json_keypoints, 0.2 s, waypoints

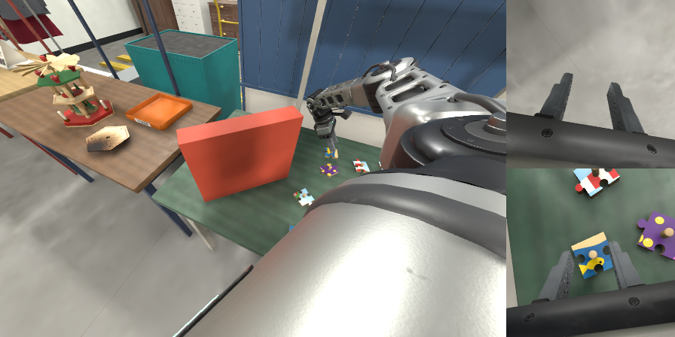R 286 -651 54, -52 -24 -82, -41 91 0, 44. L 410 400 345, 0 0 -100, -93 38 0, 44. Base. Head -40 51. Camera 98 -49 546, 48 -40 -78, -64 -77 0
{"right": {"points": [348.3, -622.1, 152.5, 299.5, -679.8, 53.9, 273.1, -621.3, 53.6]}, "left": {"points": [410.1, 399.6, 465.2, 380.0, 411.7, 345.3, 439.5, 387.6, 345.1]}, "base": [0.0, 0.0, 0.000], "head": [-0.696, 0.889]}

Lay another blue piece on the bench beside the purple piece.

{"right": {"points": [351.4, -596.8, 177.9, 323.3, -665.2, 78.2, 280.9, -616.9, 77.7]}, "left": {"points": [410.0, 399.8, 465.2, 380.0, 411.9, 345.2, 439.5, 387.8, 345.1]}, "head": [-0.694, 0.890]}
